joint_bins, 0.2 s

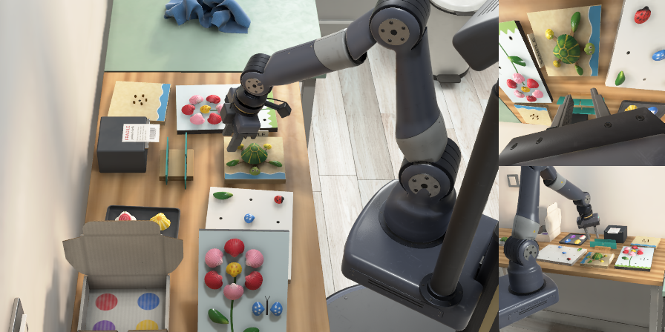R joints -11 24 100 -2 39 -34, 499 79 914, 29 3 -96, -70 69 -18, 35. Torso joints 445. Camera -189 1253 2230, 33 -61 -72, -86 -51 4

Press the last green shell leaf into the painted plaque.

115 133 120 129 147 163 81 128
